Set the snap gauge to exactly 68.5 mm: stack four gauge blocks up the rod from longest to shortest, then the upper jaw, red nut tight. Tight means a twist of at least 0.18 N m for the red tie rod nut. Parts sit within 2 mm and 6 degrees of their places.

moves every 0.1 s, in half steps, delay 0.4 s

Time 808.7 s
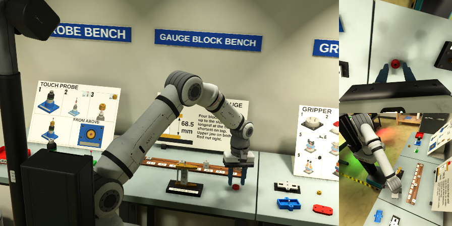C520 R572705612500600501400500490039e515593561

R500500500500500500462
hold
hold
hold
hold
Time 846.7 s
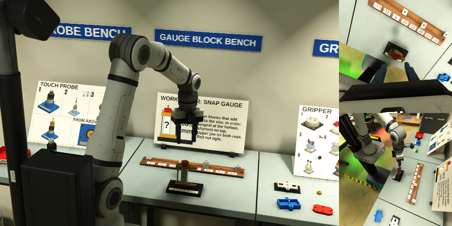C520 R521660610500600501595500533051e476561539

hold
hold
hold
hold
hold
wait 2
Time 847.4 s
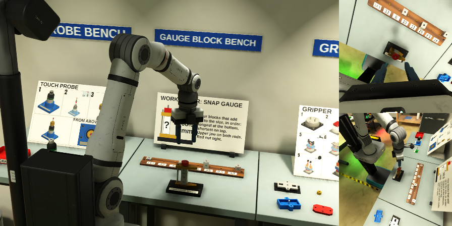C520 R521660610500600501595500533051e476561539

hold
hold
hold
hold
hold
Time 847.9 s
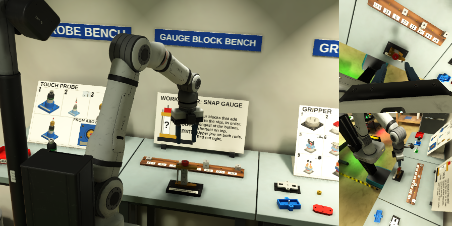C520 R521660610500600501595500533051e476561539

done
